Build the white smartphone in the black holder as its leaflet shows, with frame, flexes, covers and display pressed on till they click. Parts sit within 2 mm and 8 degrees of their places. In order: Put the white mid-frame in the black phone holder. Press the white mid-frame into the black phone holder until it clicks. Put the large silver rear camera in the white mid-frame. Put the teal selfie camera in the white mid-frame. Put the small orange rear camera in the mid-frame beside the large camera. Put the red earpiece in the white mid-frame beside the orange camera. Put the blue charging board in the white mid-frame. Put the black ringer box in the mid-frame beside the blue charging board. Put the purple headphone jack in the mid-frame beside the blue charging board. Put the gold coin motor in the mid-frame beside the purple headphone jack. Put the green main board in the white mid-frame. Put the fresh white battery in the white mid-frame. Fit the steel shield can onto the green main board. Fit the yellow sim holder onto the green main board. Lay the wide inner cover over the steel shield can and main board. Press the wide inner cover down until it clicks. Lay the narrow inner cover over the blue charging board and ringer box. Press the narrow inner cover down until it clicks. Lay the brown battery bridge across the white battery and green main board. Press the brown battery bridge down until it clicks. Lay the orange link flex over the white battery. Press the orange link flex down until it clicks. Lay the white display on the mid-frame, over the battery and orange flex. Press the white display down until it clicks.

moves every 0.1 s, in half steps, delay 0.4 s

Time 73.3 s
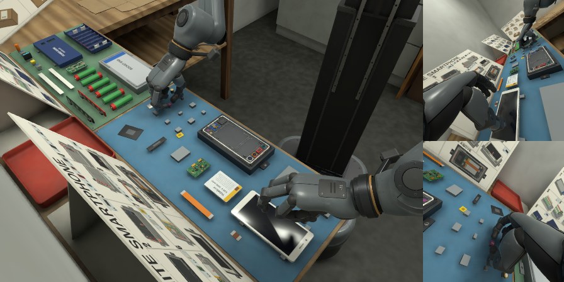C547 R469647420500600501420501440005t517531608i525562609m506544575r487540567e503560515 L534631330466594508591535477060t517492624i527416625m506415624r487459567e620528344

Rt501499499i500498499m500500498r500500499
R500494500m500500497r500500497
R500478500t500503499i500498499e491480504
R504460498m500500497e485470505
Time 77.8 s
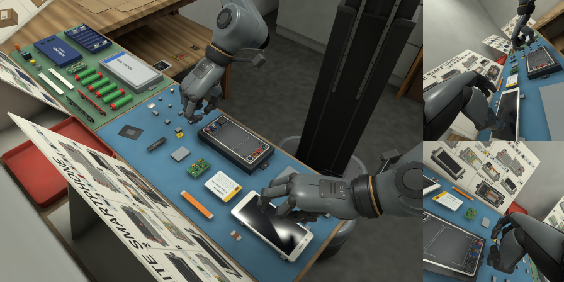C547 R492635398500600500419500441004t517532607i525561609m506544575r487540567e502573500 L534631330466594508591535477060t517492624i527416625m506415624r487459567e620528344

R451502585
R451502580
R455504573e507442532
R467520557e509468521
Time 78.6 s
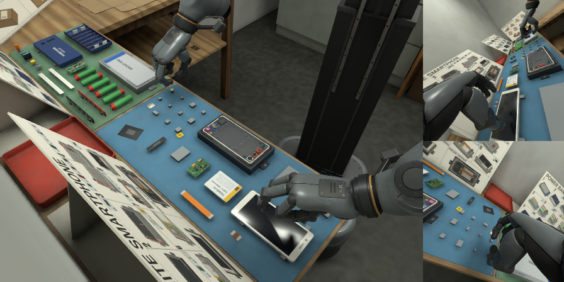C547 R472636431500600499420500441004t517532607i525561609m506544575r487540567e503545524 L534631330466594508591535477060t517492624i527416625m506415624r487459567e620528345

Re503506499
hold
hold
R500510500
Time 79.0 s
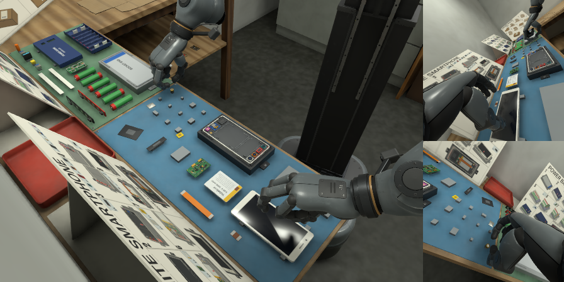C547 R470643436500600500419500441004t517532607i525561609m506544575r487540567e505547525 L534631330466594508591535477060t517492624i527416625m506415624r487459567e620528344

R500518500501500498500
R500520500
R500516500
hold
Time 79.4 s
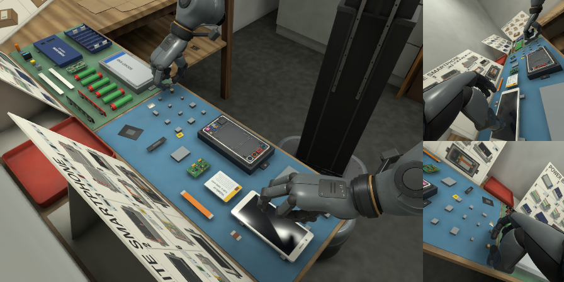C547 R470643435500600500420500441004t517532607i525561609m506544575r487540567e506548525 L534631330466594508591535477060t517492624i527416625m506415624r487459567e620528345

R500504500
hold
hold
hold
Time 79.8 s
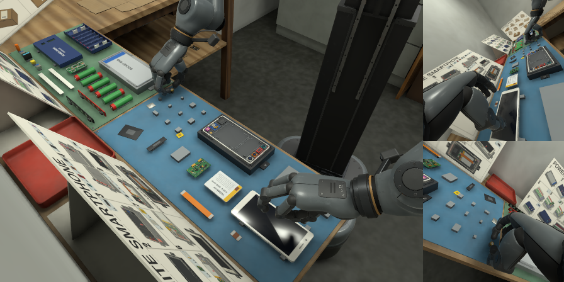C547 R470647435501600500420501441004t517532607i525561609m506544575r487540567e506551524 L534631330466594508591535477060t517492624i527416625m506415624r487459567e620528345

Rt500505500i499495500
hold
Ri499495500
Rt500503500i499495500
Rt501499500i500498499
Rt501500499m500500498r500500498
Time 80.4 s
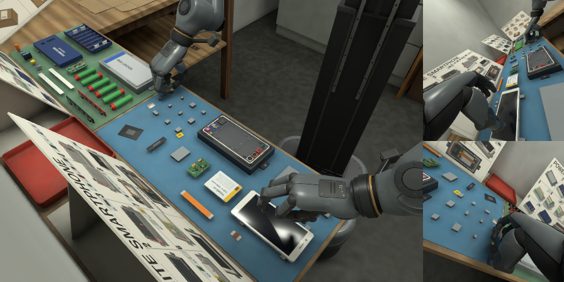C547 R470647435501600500420501441003t517533607i525560609m506544575r487540567e506551524 L534631330466594508591535477060t517492624i527416625m506415624r487459567e620528345

R502492501m500500497r500500497
R502476501t501503499i500498499
R502458497m500500498
R507442488r500501499
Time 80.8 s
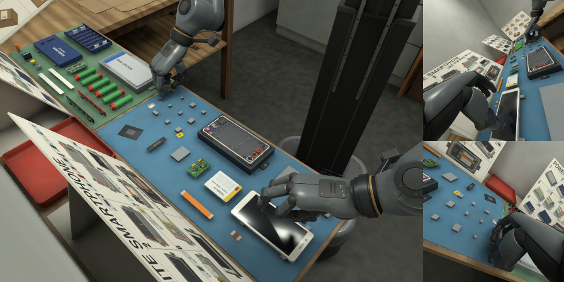C547 R470647435501600500420501441000t517536608i525555610m506544575r487540567e506551524 L534631330466594508591535477060t517492624i527416625m506415624r487459567e620528345

R520448470t500502499m500500499e479472492
R534470446e477508475
R543490426e482546464
R550496414e486568453
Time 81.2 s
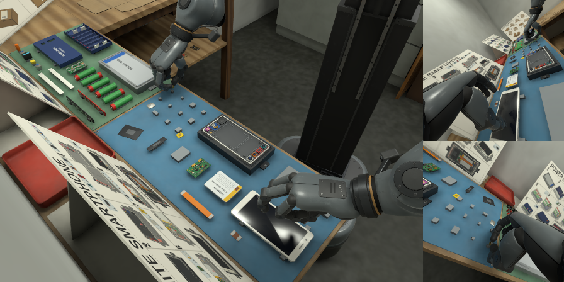C547 R470642435501600500420501441000t517535608i525555609m506544572r487540564e505547525 L534631330466594508591535477060t517492624i527416625m506415624r487459567e620528345

R555498409e491576444
R558498409e498580436
R557498410e501578431
R556498412e504572426
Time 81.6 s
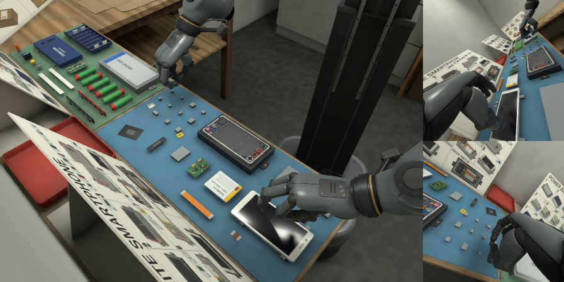C547 R476635425501600500419501441000t517536608i525555609m506544571r487541563e501548521 L534631330466594508591535477060t517492624i527416625m506415624r487459567e620528344

R551504421e508562426
R541514434
R528522456499500502500
R514528480
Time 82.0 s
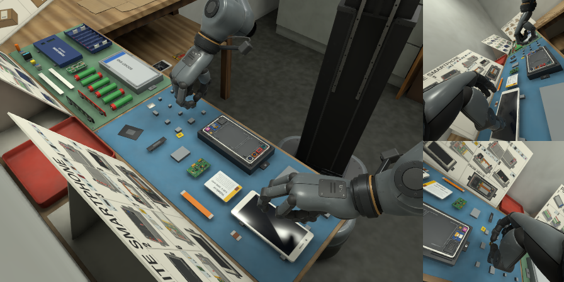C547 R488635405501600501419501441000t517536608i525555609m506544571r487541563e500565508 L534631330466594508591535477060t517492624i527416625m506415624r487459567e620528344

R503524495
hold
hold
hold
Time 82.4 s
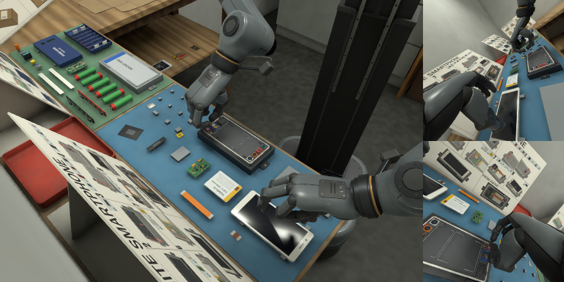C547 R497638391500600501419501441000t517536608i525555609m506544571r487541563e503577494 L534631330466594508591535477060t517492624i527416625m506415624r487459567e620528344

R499504502
R498508503
R498508503
R500506500499498497500
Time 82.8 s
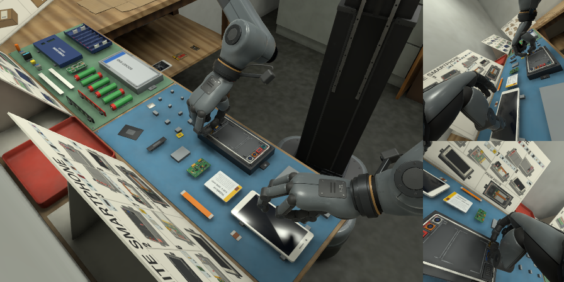C547 R498641390500600501419500441000t517536608i525555609m506544571r487541563e504578493 L534631330466594508591535477060t517492624i527416625m506415624r487459567e620528344

hold
R500502500500500500500
hold
hold
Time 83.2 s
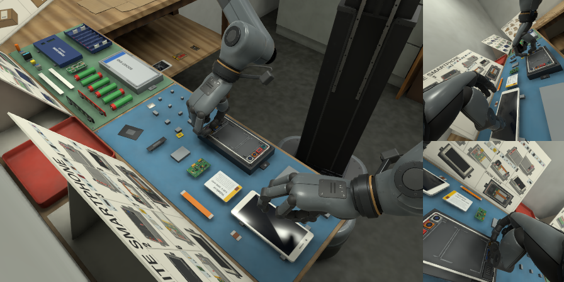C547 R497642391500600501419500441000t517536608i525555609m506544571r487541563e504578494 L534631330466594508591535477060t517492624i527416625m506415624r487459567e620528344

hold
hold
Rt500501500i500499500
Rt500500501i500499500
